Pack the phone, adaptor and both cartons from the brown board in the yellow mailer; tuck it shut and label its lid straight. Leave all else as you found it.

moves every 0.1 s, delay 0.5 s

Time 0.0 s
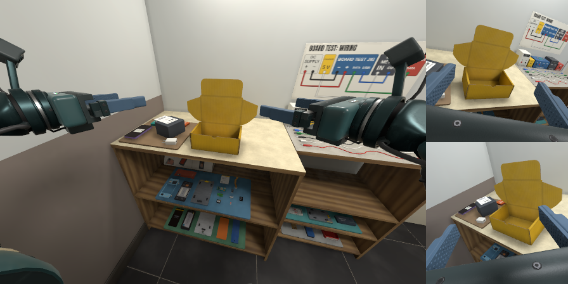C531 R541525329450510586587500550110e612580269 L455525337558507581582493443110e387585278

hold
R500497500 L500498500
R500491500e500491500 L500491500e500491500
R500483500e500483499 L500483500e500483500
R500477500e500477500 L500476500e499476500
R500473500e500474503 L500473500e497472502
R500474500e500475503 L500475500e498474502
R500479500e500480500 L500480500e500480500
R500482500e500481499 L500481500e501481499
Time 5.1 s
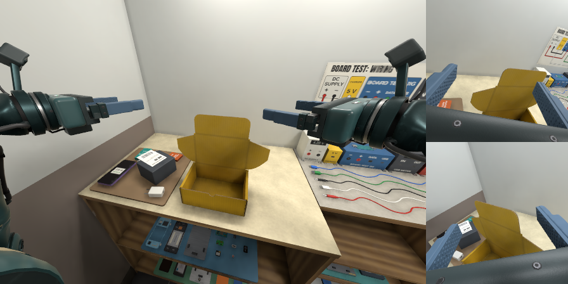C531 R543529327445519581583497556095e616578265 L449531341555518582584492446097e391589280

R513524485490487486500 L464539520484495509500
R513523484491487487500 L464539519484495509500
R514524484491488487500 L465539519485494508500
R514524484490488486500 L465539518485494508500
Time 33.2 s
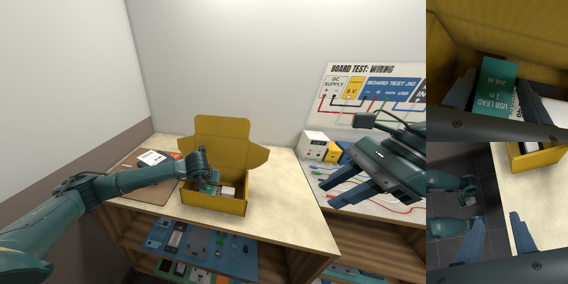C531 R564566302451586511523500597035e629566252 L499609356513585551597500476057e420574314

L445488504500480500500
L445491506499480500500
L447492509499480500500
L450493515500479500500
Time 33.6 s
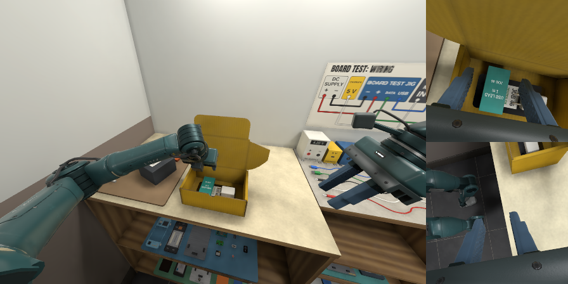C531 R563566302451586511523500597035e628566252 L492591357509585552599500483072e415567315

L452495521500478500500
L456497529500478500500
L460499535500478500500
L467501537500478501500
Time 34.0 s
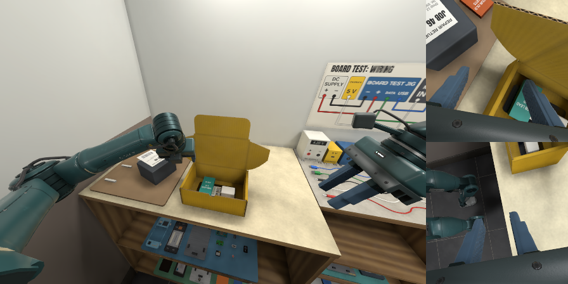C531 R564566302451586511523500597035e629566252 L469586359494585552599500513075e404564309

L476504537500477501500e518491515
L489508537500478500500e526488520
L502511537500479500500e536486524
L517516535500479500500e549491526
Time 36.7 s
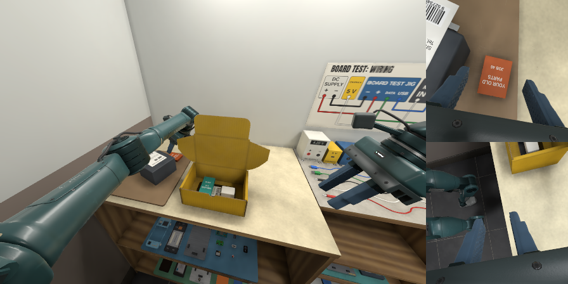C531 R564566302451587511523500597035e629566252 L454605405453586520540500592075e451557324

L499514499
L500511499499501501500
hold
L500509498498500501460
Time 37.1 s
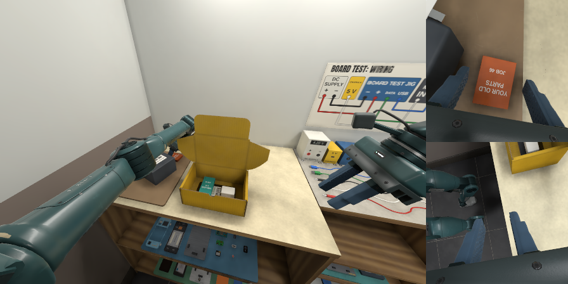C530 R564566302451586512523500597035e628566252 L452613406453586521540499592075e454559324

L500509498498500501460
L500509499498500501460
L500510499499500500460
L501509499499500500460
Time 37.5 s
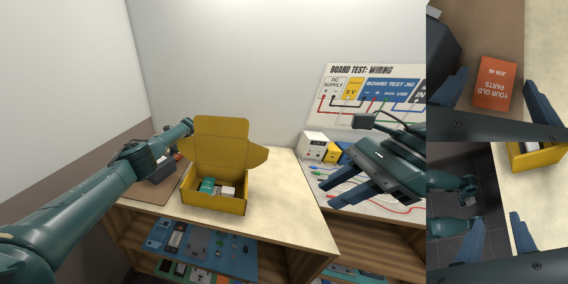C530 R564566302451586512523500597035e629566252 L452614407453586522540498591075e454560324

L500510498498500501460
L500509499498501501465
hold
hold
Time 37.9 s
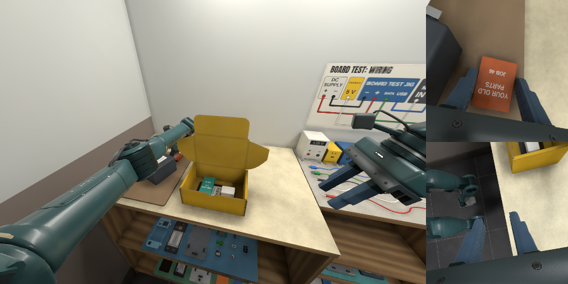C530 R564566302451586512523500597035e628566252 L452614407453586522540498592044e454560324

hold
hold
hold
L500495498498500501540
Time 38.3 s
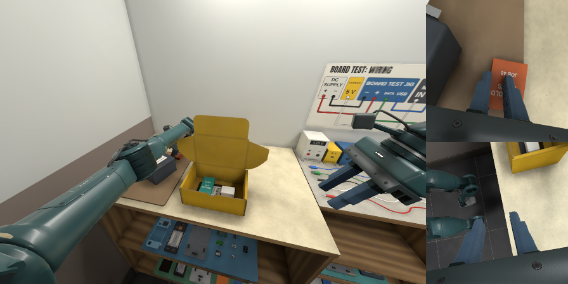C530 R564566302451586512523500597035e628566252 L452614407453586522541499591008e454560324

L500481498498500501540
L500474500499500500540
L500474500500502499540
L500481501499512499540
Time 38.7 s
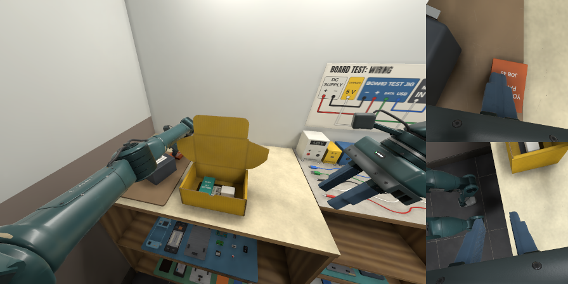C530 R564566302451586512523500597035e629566252 L452614407453586522541498591000e454560324

L499488502497523499540
L499492502496529499540
R500500500 L501493502496530498540
L501495502496530498538
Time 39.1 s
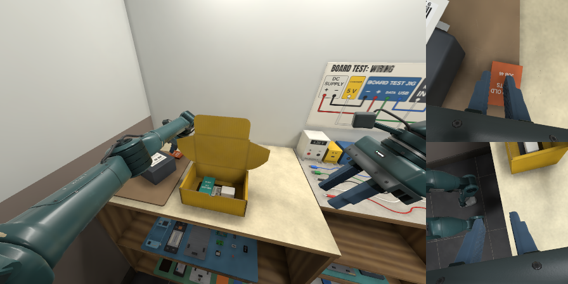C531 R564566302451586511523500597035e628566252 L452605406453586521542500591028e449556324

L501496501496530498500
L501496501496530498500
L501496501496530498500
L501497500496530498500
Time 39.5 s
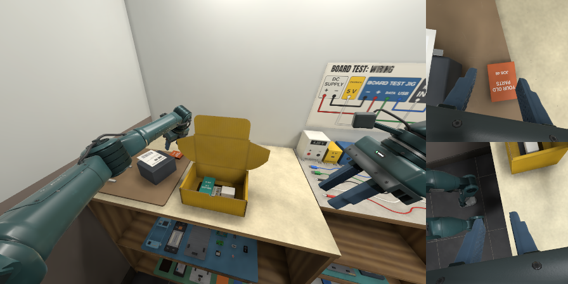C531 R564566302451586511523500597035e629566252 L452601406465588533573503568064e434557323

L501498499496530498500
L501498499496530498500
L501497499496530498500
L501497499496530499500
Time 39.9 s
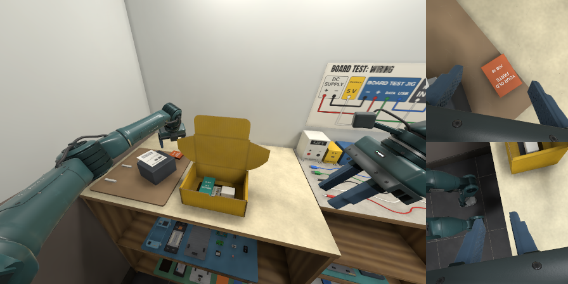C531 R564566302451586511523500597035e628566252 L453599406484591538595505530093e424557321

L501497498497528499500
L501498499498518499500
hold
hold
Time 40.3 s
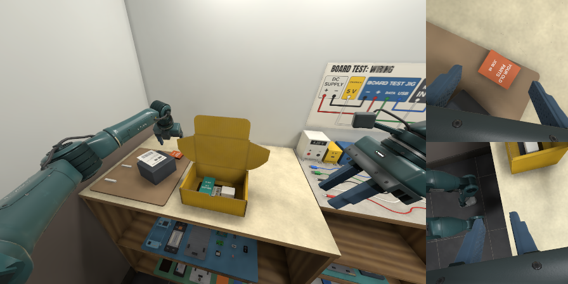C531 R564566302451586511523500597035e628566252 L453598406503594535599502485093e420556319

hold
L502513505502499499500
L505526511504498499500
L505532513504497499500
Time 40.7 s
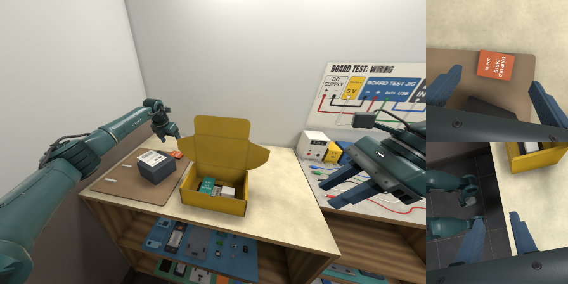C531 R564566302451586511523500597035e628566252 L454597406513595530591500459093e420556319

L505529513504497498500
L503525509
L502520505
L501517502501500500500
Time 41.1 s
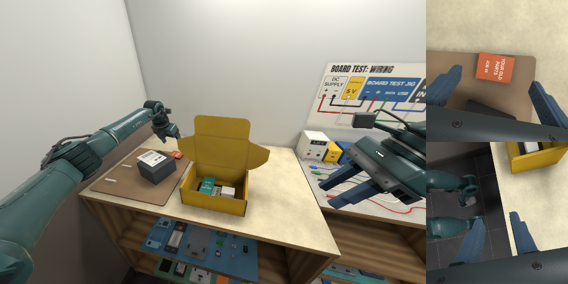C531 R564566302451586511523500597035e628566252 L455602408514594532592500461093e421558319

L501514501
L500509500
hold
hold
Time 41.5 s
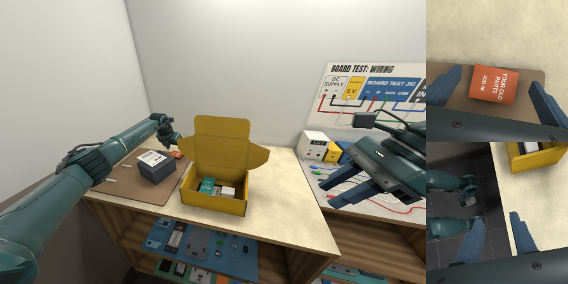C531 R564566302451586511523500597035e628566252 L456613412514592536593500463093e426562320

L499499500500500500460
L500500500500500500460
L500500500500500500460
L500500500500500500460
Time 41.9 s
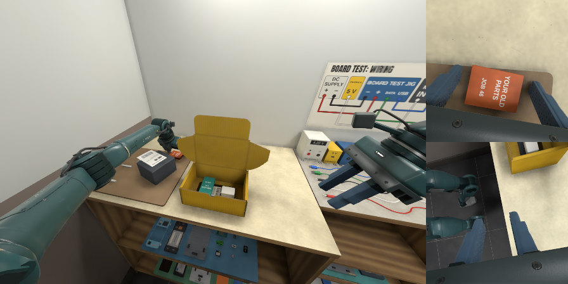C531 R564566302451586511523500597035e628566252 L456617412515592537593500463093e426564320

L500500500500500500460
L500500500500500500490
L500500500500500500490
L500500500500500500490
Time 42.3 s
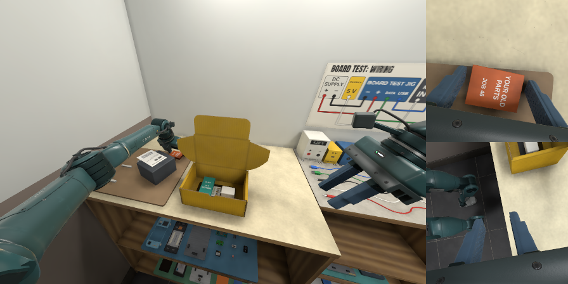C531 R564566302451586511523500597035e628566252 L456617412515592537593500463073e426564320

L500500500500500500490
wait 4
L500484500
L500467499
L500455497
L500454494
L497462484500499500500
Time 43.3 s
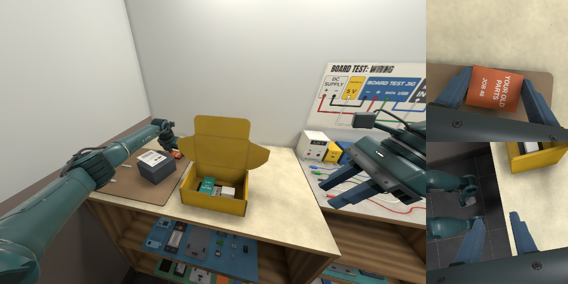C531 R564566302451586511523500597035e628566252 L456617412515592537593500463068e426564320

L496474471
L494487458500499500500e459507479
L493496450499498500500
L493500446499498500500
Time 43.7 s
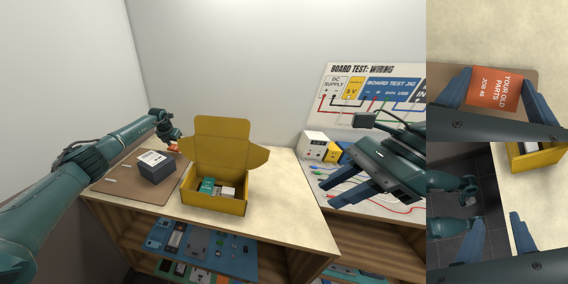C531 R564566302451586511523500597035e628566252 L456600411514592537593500463068e422557320

L494501445499498500500
L498502448499498500500
L504502453499498499500
L512502459499498499500
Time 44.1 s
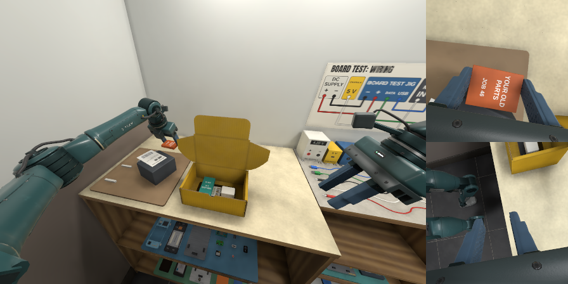C531 R564566302451586511523500597035e628566252 L454593394513592538594501465068e406559312

L518502463499498500500
L526501469499498500500
L532501475499498500500
L541502481499498500500
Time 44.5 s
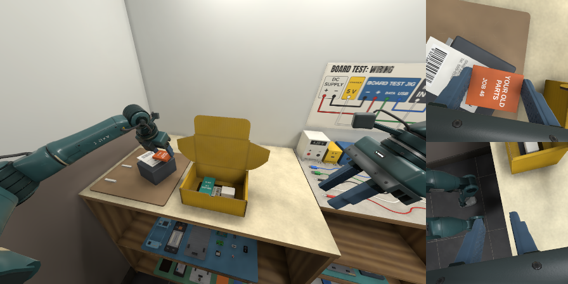C531 R564566302451586511523500597035e629566252 L453593372512592538595501468068e392559301

L547502485
L552501489500498500500
L555500491500498500500e542504529
L556500492500498500500
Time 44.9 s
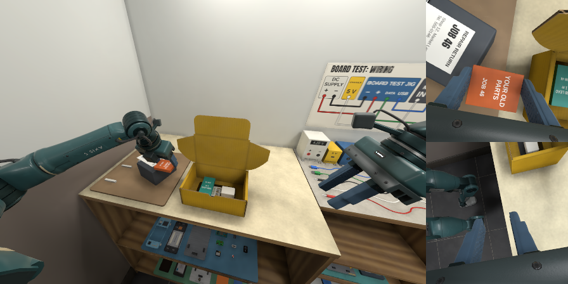C531 R564566302451586511523500597035e629566252 L463593359511592538596500471068e393560301

L552500493
L533501495500499499500
L511500498
hold
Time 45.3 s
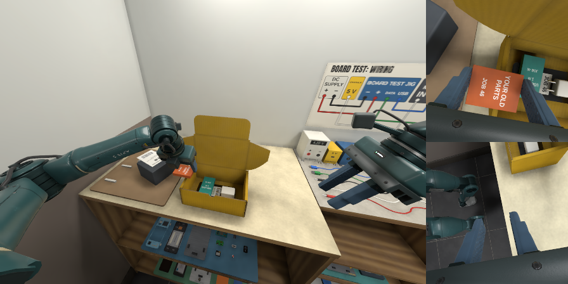C531 R564566302451587511523500597035e628566252 L484594353510592538597500474068e409563312

L499500500
hold
hold
L500518500
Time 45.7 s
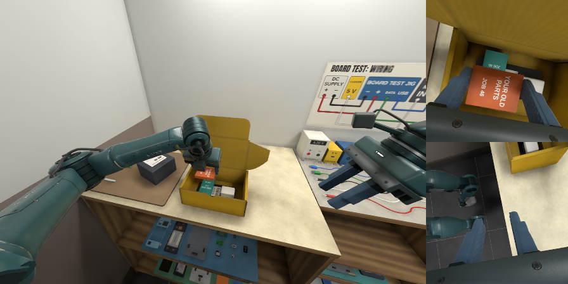C531 R563566302451586511523500597035e628566252 L498594351509592539597500476068e421563318

L500536500
L499540500
L499532500
L500522500
L500514500
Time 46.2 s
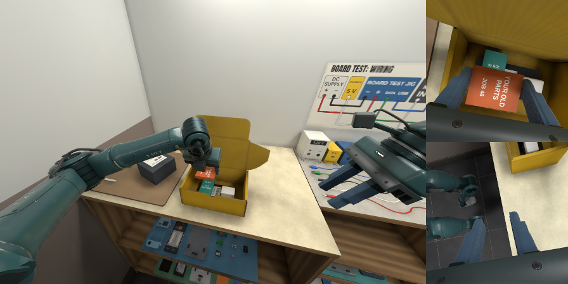C531 R564566302451586511523500597035e628566252 L498594351510592539597500476068e421565318

L500507500
L500502500500500501512
hold
L500500500
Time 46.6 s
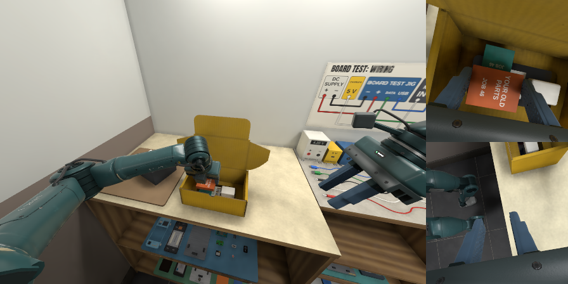C531 R564566302451586511523500597035e628566252 L498610351510592538597500476068e420571315

hold
hold
hold
R497500509e499495505 L500477500
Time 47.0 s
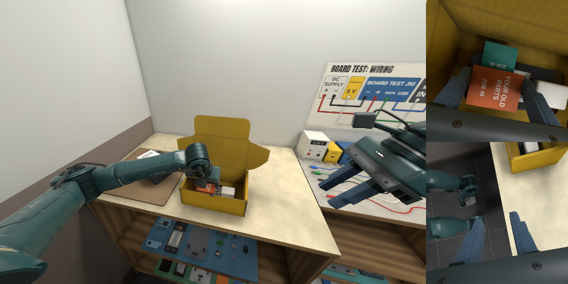C531 R564566302451586511523500597035e628566252 L498612351509592538597500476078e420572315

R495500518e497491511 L499455500500501500460
R494499522e494493516 L496447500500503499460
R494499522 L489451500500505499460
R494499522 L479453501500511499464
R494500522 L472457501501517499500
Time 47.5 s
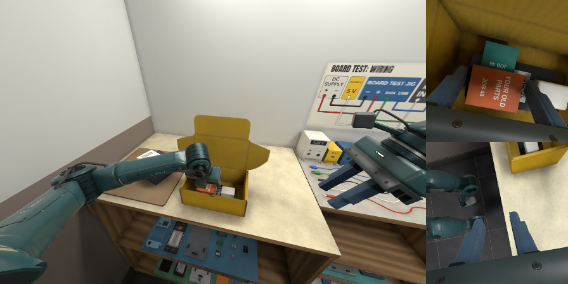C531 R563566303451586511523500597035e628565253 L498609351509592538597501476080e420570316

R494500522 L469460502501519499500
R493499521 L470464502501520499500
R494499522 L474469505501520498500
R494500522 L478476507501520498500
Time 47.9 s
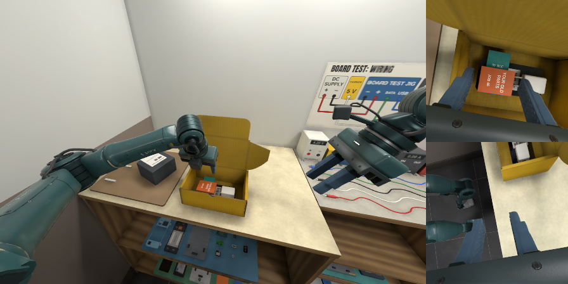C531 R561565313451586511523501597035e625563260 L493587351514592538594499467053e415561317

R494499522 L483483510501521499500
R494499522 L487487512501523499500
R494500522 L490491513501524498500
R494500522 L492494514501524498500
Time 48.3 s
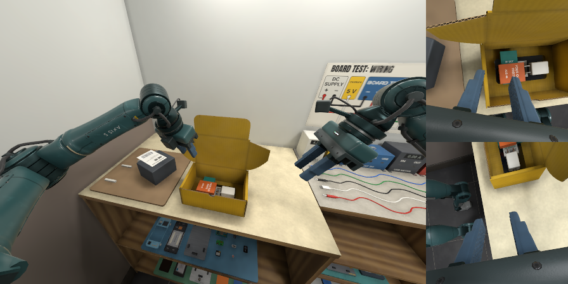C531 R558565322451586511523501597035e620562267 L481572352526591533581498441035e403555310

R494499522 L494498514502524499500
R494499522 L496500515502525499500
R494499522 L498502516501525498500
R494500522 L499502516501525498500
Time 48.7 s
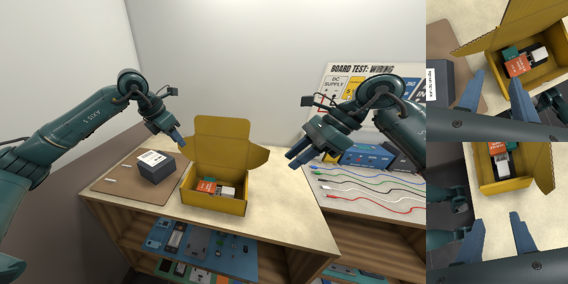C531 R556565332451586511523501597035e615561274 L475566357538590523557497418035e399553308

R494500521 L498502516502524498500
R494499521501501499500 L497503516502524498500
R494499522 L497503516502524499500
R494500521 L497503515502523499500
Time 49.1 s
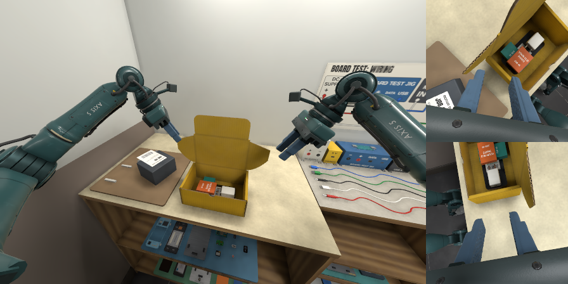C531 R553564341451586511523501597035e609558280 L473565364546588509524497403035e403554310

R497500513500500500500 L499502509501514499500
L500501503501505500500
hold
hold
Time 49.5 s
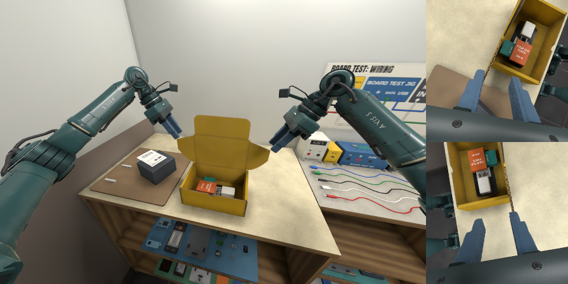C531 R551564351452587512523500597035e603555285 L472566371549587493488499401035e412553316

R500500500
hold
L499500500
L499500501
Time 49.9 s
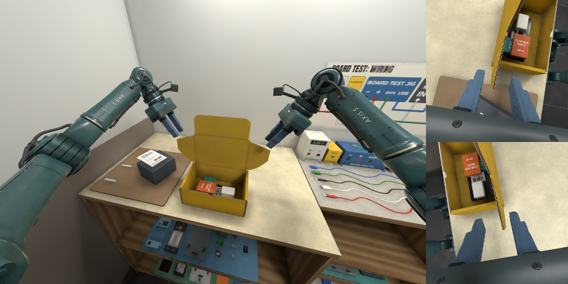C531 R550564354452587512523500597035e601554287 L472567373549587488475500403035e416551318

hold
hold
hold
R498509504 L504508500
R495517508 L508517500500501500500
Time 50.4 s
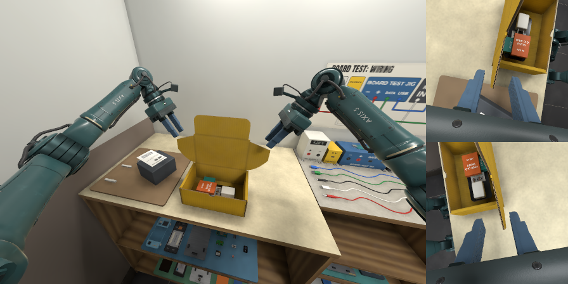C531 R550564354452587512523500597035e601554287 L471567373548587488475500403035e416551318

R492520507 L509520500
R491518504 L509517499
R490516502 L509515498
R491515502 L508514498
R495510501 L505509499
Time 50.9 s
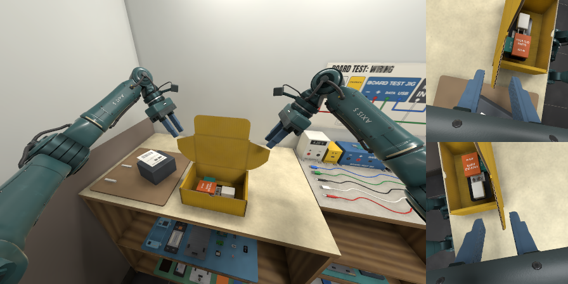C530 R549566355452587512523500597035e600555288 L472569373548587488475500403035e416553318

hold
R500500500
R500500500500499500465 L500500500500500500465
hold
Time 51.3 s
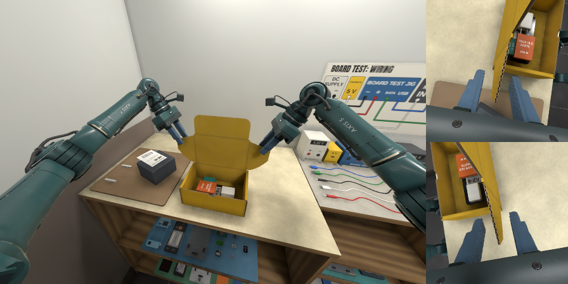C531 R545574357452587512523500597035e598559288 L476576373548587488474500403035e416556318

hold
hold
hold
hold
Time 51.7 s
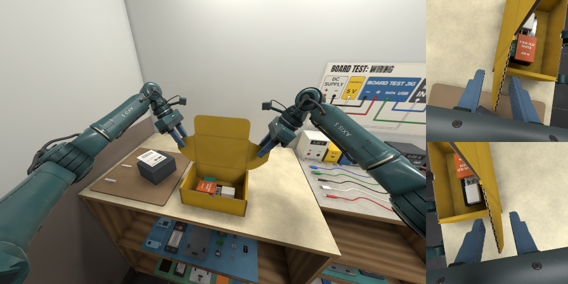C531 R545576357452587512523500597033e598559288 L477578372548587488474500403035e416557318

hold
hold
hold
hold
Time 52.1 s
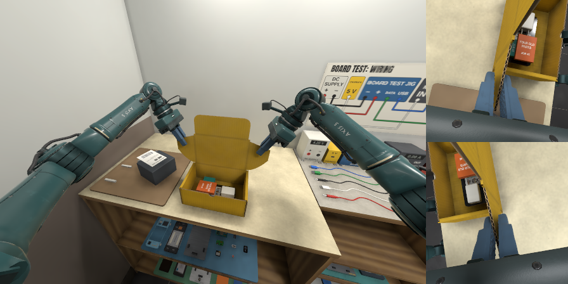C531 R545576357452587511523500597003e598559288 L477578372548587488474500403003e416557318

R499500497500510500507 L499500497500490501507
R498500494499519499500 L499500494500481502500
R497500493499522498500 L499500493501478502500
R497500494499522497500 L499500493500478502500
R496500494498523497500 L500500493499477503500
R496500494498523498500e501502499 L501500493499477503500
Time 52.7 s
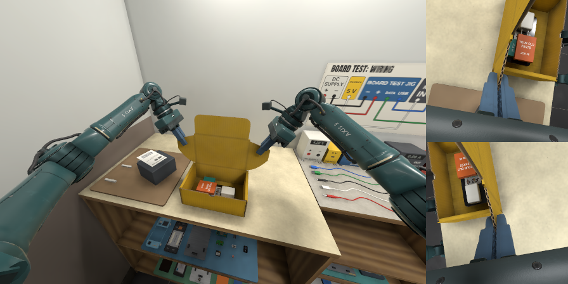C531 R545576357452587512524500597002e599560287 L477578372548587488476500403002e415557317

R495500494498523498500 L501500493499477503500
R495500494497523498500 L502500493499477503500
R494500495497523498500 L503500493499477503500
R494500496497523498500 L503500494498477503500
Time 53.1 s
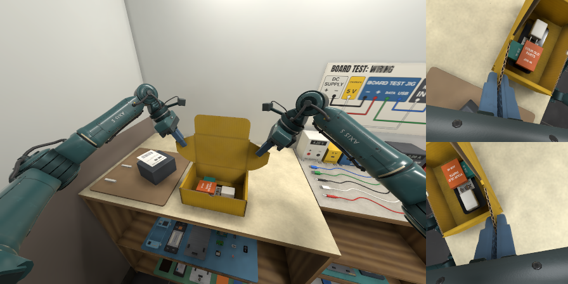C531 R544576354460588526554499584003e603561284 L477578369547588504508500400003e407559312

R493500496498523498500 L504500494498477502500
R493501496498524498500 L504501493499476502500
R492501496498524498500 L505501493499476502500
R492501496498524499500 L505501493498476502500
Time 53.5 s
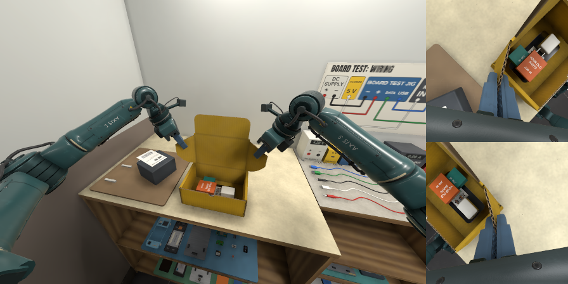C531 R542576352473590535579500561003e602561285 L478578366540590518541500409003e404558310

R492501497498524499500e486490509 L506502493498476501500
R492502497498523499500e489482508 L506502494499476501500
R492502497498521500500e491475507 L505502494498478501500
R492503496499520500500e493477505 L505503493498480500500
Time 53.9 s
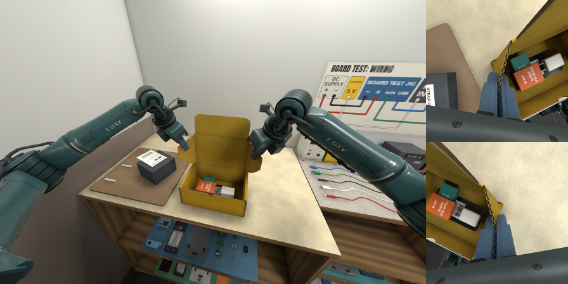C531 R539576350488591539595500530003e597559288 L479578363529591529570501429003e405558311

R492507491504518500500e496490502 L503507488503482497507
R491511485510516500507e500497500 L501512483508484495500e497506496
R492517482514511500500e506499497 L498518481512489494500e482511487
R494521481517506499500 L496522481515494493500
